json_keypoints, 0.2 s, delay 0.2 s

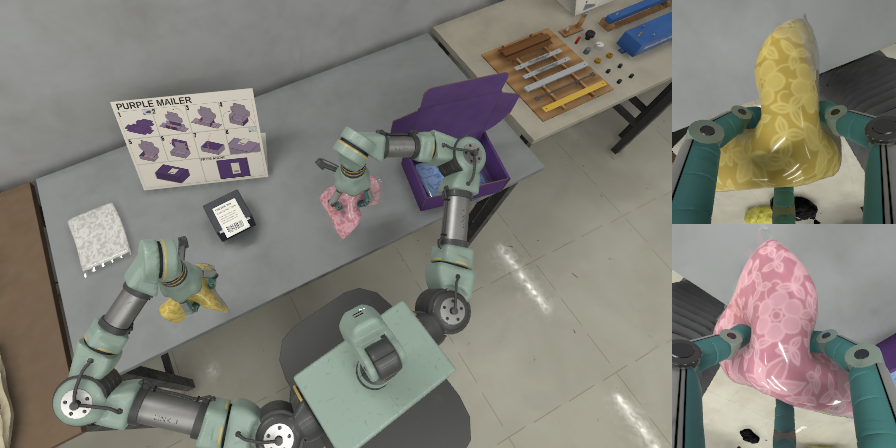R 421 -233 1015, 0 0 -100, 0 -100 0, 45, tips 0 -40 147, 22 13 148, -22 14 148. L 420 236 1014, 0 0 -100, 0 -100 0, 43, tips 0 39 147, 22 -13 148, -21 -13 148. Base. Camera 0 105 1978, 36 -24 -90, -56 -83 0
{"right": {"points": [421.3, -232.5, 1135.3, 421.4, -200.5, 1015.2, 421.6, -265.4, 1015.5], "thumb": [0.0, -39.6, 147.0], "index": [22.0, 12.7, 147.8], "middle": [-22.4, 13.8, 148.0]}, "left": {"points": [420.0, 235.9, 1134.2, 419.9, 204.2, 1014.2, 419.7, 267.6, 1014.2], "thumb": [0.0, 38.9, 147.3], "index": [22.0, -12.9, 148.4], "middle": [-21.4, -12.6, 147.7]}, "base": [0.0, 0.0, 0.000]}

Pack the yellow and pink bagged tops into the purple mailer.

{"right": {"points": [421.8, -233.0, 1135.3, 421.9, -208.4, 1015.2, 422.0, -258.4, 1015.4], "thumb": [0.0, -36.0, 146.4], "index": [18.3, 10.8, 147.1], "middle": [-18.7, 11.3, 146.8]}, "left": {"points": [420.4, 235.5, 1134.4, 420.3, 211.1, 1014.3, 420.2, 260.0, 1014.4], "thumb": [0.0, 36.1, 146.7], "index": [17.7, -10.5, 146.9], "middle": [-18.8, -10.7, 146.9]}, "base": [-2.9, -9.7, -0.008]}
